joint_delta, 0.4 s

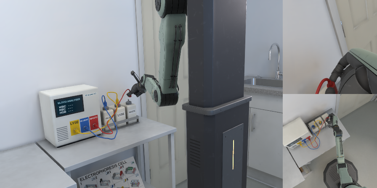R joints 27 12 87 15 -39 49, 727 -235 202, 72 36 -60, 45 -89 1, 3, tips 21 42 128, 24 73 130, 8 54 76, -14 52 68. Torso joints 776. Base. Camera -609 738 550, 76 -62 -21, -64 -77 -5

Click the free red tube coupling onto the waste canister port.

R489514463501517512497t505523486i506475483m500499501r500500500 B500500500
